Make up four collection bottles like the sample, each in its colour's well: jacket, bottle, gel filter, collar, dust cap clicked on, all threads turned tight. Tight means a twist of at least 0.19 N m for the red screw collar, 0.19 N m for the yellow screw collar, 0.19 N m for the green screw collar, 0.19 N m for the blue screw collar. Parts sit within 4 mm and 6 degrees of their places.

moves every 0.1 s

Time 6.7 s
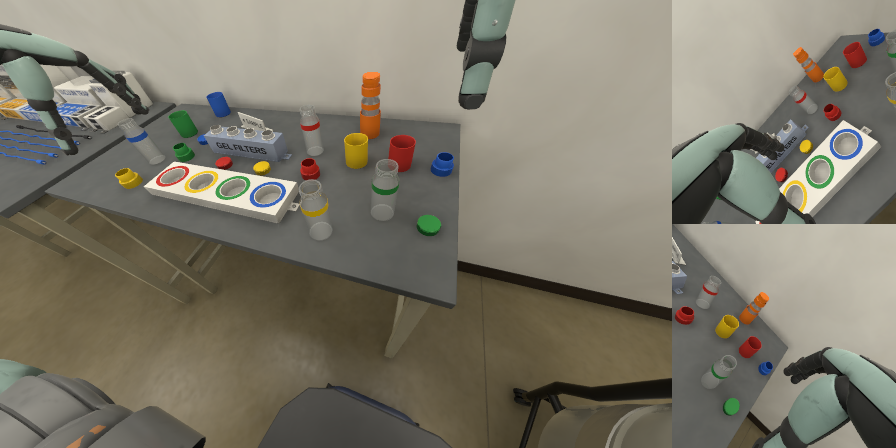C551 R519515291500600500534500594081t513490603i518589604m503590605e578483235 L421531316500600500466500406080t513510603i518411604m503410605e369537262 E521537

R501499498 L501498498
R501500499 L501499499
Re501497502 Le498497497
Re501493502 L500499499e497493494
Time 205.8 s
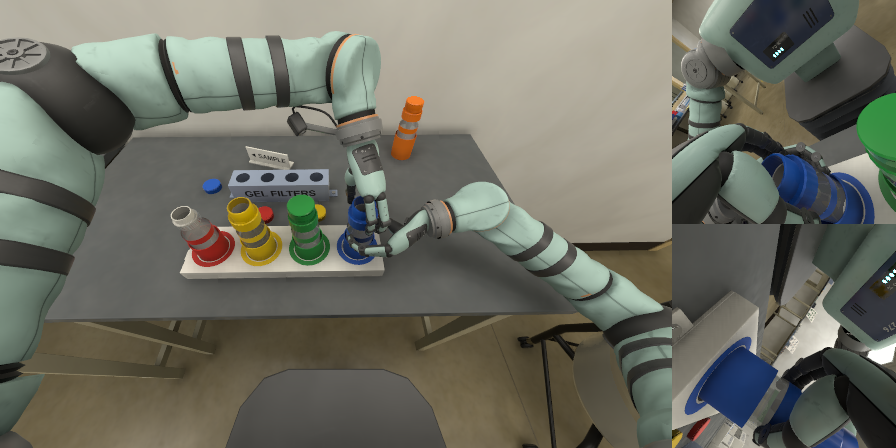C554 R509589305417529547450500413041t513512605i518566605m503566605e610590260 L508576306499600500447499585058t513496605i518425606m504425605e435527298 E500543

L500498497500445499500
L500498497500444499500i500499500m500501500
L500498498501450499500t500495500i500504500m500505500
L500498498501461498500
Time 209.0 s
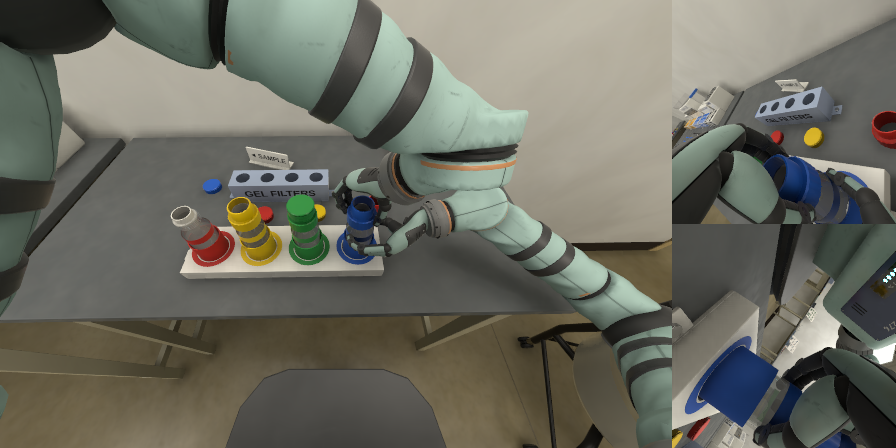C554 R509589306417529548450499413041t513512604i518566605m503566605e610590261 L508576306500600500574500432042t513489604i518435605m503435605e461501282 E500543

L500499499500555500500
L500499499500554499500t502470493i499517496
L499499498499554499500e453504510
L499499498499555499500
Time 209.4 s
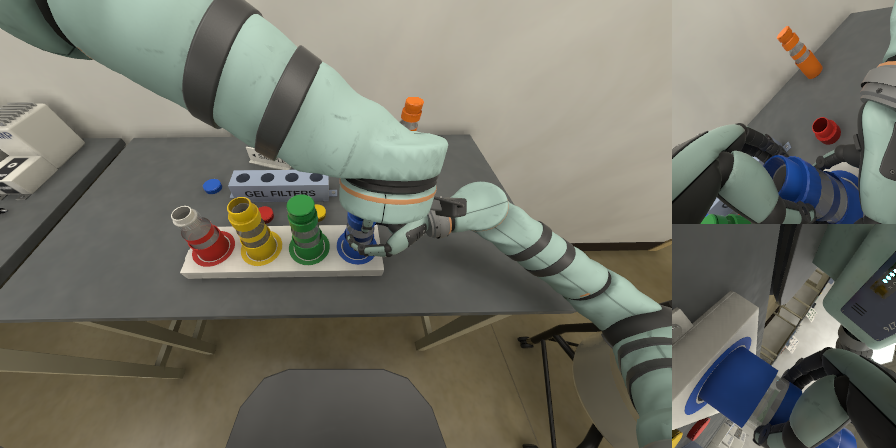C554 R509589305417529547450500413041t513512604i518566605m503566605e610590261 L509576306499600500498500400042t513489605i518435605m503435605e444498284 E500543

L499499498500553499500
L498499498500544499500
L498498499499533499500t501479496i500513498m500507498
L499498499499518499500t500494500i500504500m500502500
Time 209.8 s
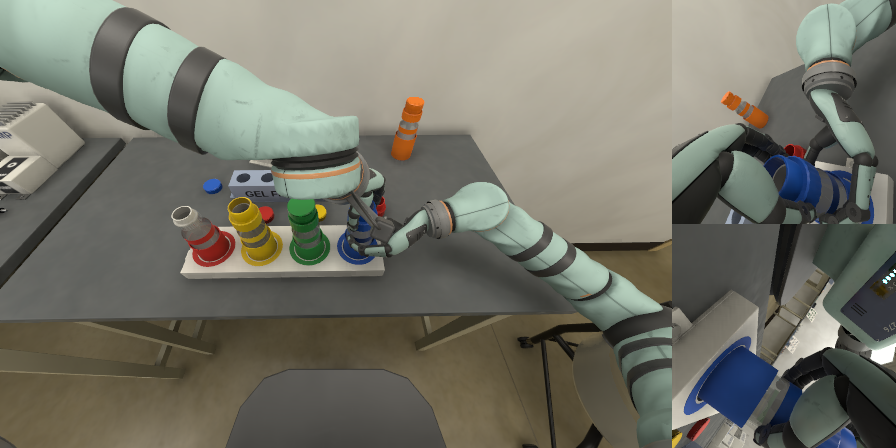C554 R509589305417529548450500413041t512513604i518566605m503566605e611590261 L509576306499600501443500418042t513489605i518434605m503435605e427503287 E500543

Lt500501500i500499500m500499500
L500498499t500502500
Lt499502500i500499500m500498500
Lt499502500i500498500m500498500
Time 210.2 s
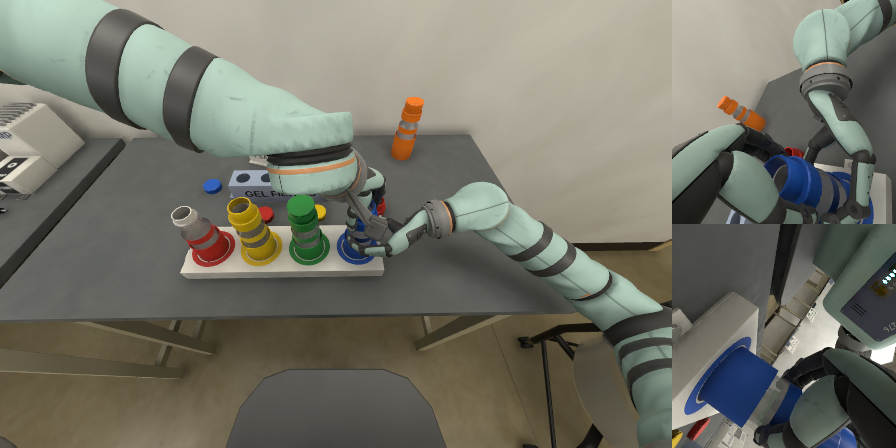C554 R509589305417529548450500413041t512513604i518566605m503566605e610590261 L509576306500600500440500420047t513492605i518432605m503433605e425504287 E500543

Lt499505500i500494500m500494500
Lt500505500i500493500m500493500
Lt500503500i500495500
L499498499i500498500
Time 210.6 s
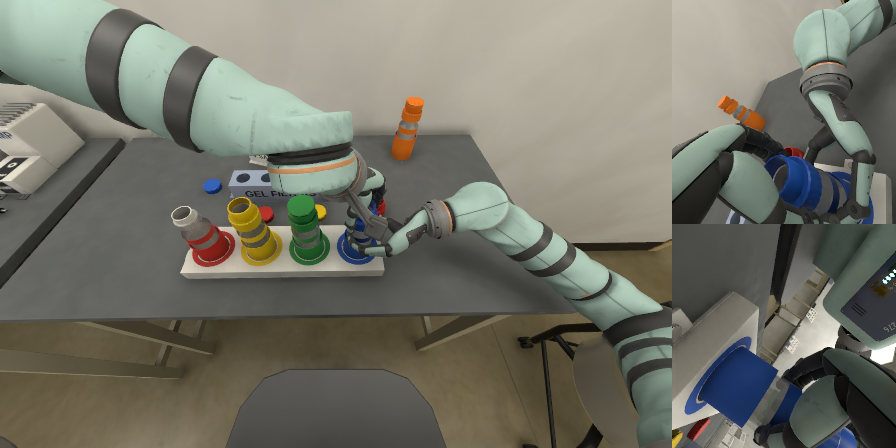C554 R509589305417529547450500413041t512513604i518566605m503566605e610590261 L509576306500600500440500420058t513496605i518425606m503426606e425504287 E500543

L499498499500493500500
L499499499500475500500
L499501499500460500500
L500500500500450501500
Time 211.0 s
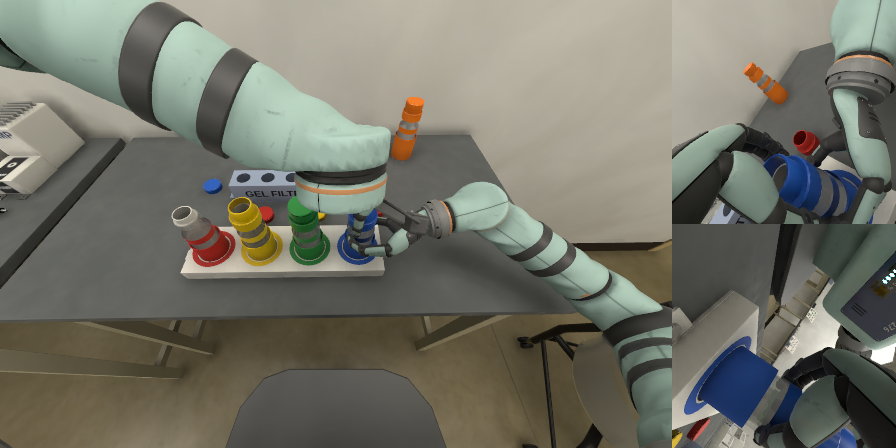C554 R509589305417529547450500413041t512513604i518566605m503566605e610590261 L509576306500600499480499402059t513497605i518425606m503425605e434501286 E500543

L500499500500446501500
L499499499501445500500
L498499499501444501500
L498498500500444501500
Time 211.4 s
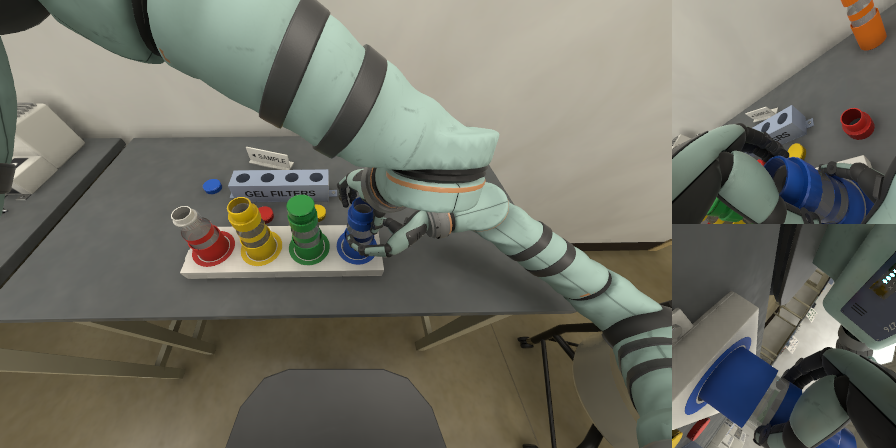C554 R509589305417529547450500413041t512513604i518566605m503566605e610590261 L508576306500600499561499421059t513497605i518425606m503425605e454499283 E500543

L499498499501445500500
L498499499501445500500
L498499499500445500500
L498499499500446500500
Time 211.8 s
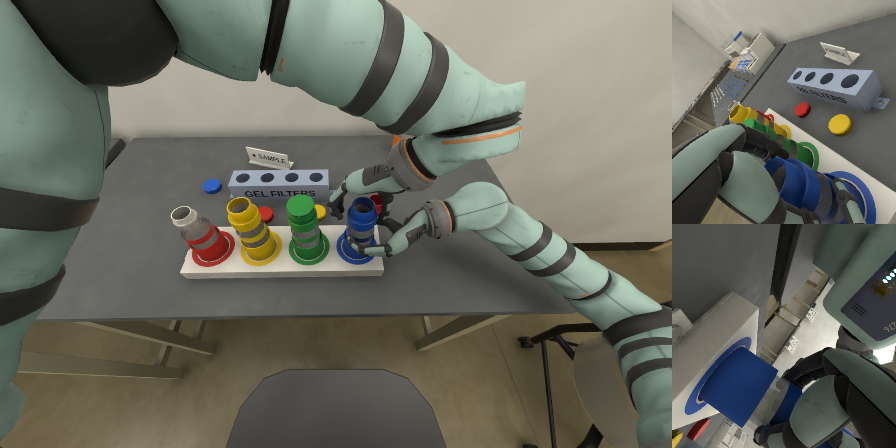C554 R509589305417529547450500413041t512513604i518566605m503566605e610590261 L508576306501600500600499494059t513497605i518425606m503425605e466505283 E500543

L498499498500446500500
L498499498500446500500
L498499498500446500500e487525518
L498499499500445500500
